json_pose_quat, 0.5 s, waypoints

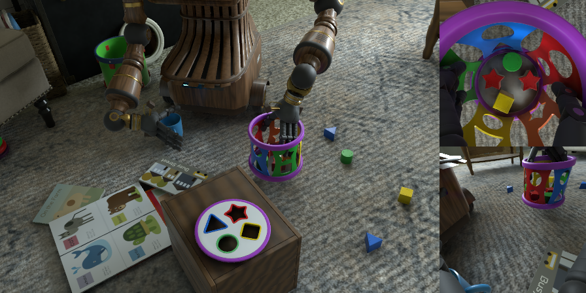R 360 -1 181, -36 90 -24, 93 37 0, 126, tips 0 -102 125, 23 103 129, 0 103 129, -23 103 129. L 372 325 180, 26 -33 -91, -79 -61 0, 126, tips 0 67 146, 23 -71 145, 0 -83 142, -23 -76 144. Camera 1369 489 1070, -70 -25 -67, -27 96 -8
{"right": {"position": [0.360, -0.001, 0.181], "rotation": [0.510, -0.441, -0.652, -0.346], "gripper": 0.126, "thumb": [0.000, -0.102, 0.125], "index": [0.023, 0.103, 0.129], "middle": [0.000, 0.103, 0.129], "ring": [-0.023, 0.103, 0.129]}, "left": {"position": [0.372, 0.325, 0.180], "rotation": [0.095, 0.876, -0.431, 0.194], "gripper": 0.126, "thumb": [0.000, 0.067, 0.146], "index": [0.023, -0.071, 0.145], "middle": [0.000, -0.083, 0.142], "ring": [-0.023, -0.076, 0.144]}}

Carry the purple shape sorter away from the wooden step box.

{"right": {"thumb": [0.000, -0.103, 0.125]}, "left": {"position": [0.340, 0.211, 0.180], "rotation": [0.120, 0.803, -0.556, 0.177], "thumb": [0.000, 0.078, 0.142], "index": [0.023, -0.082, 0.140], "ring": [-0.023, -0.087, 0.139]}}
